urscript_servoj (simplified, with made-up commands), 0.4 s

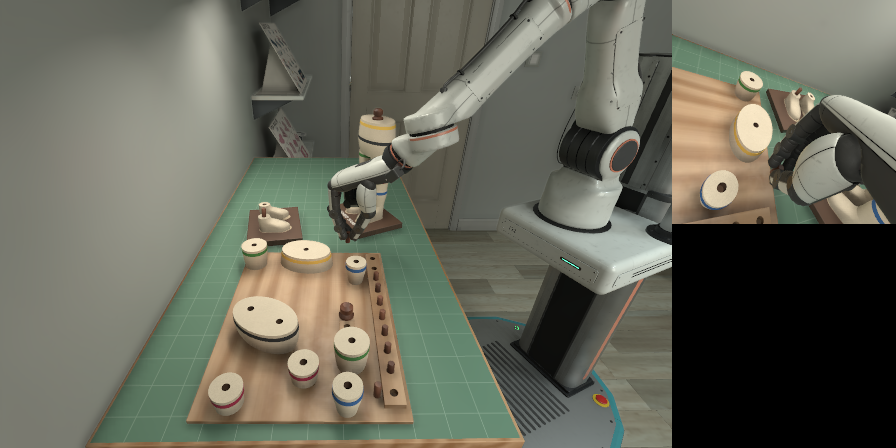R joints 4 15 119 -72 40 90, 617 -138 87, 4 -4 -100, 58 -81 6, 0, tips 21 53 176, 33 74 178, 9 75 178, -14 58 82, -30 58 74. Torso joints 531. Base. Camera 910 464 492, -34 -80 -50, -92 39 1
servoj([0.0696, 0.2546, 2.0730, -1.2574, 0.6945, 1.5626])
rq_move(255)
set_thumb([0.021, 0.053, 0.176])
set_index([0.033, 0.074, 0.178])
set_middle([0.009, 0.075, 0.178])
set_ring([-0.014, 0.058, 0.082])
set_little([-0.030, 0.058, 0.074])
set_torso([0.531])
set_base([0.000, 0.000, 0.0000])

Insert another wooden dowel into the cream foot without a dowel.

servoj([0.2802, 0.3272, 1.9113, -1.0440, 0.4623, 1.1651])
rq_move(254)
set_thumb([0.022, 0.062, 0.174])
set_index([0.032, 0.069, 0.176])
set_middle([0.008, 0.071, 0.176])
set_ring([-0.014, 0.061, 0.080])
set_little([-0.030, 0.059, 0.072])
set_base([0.000, 0.000, 0.0001])
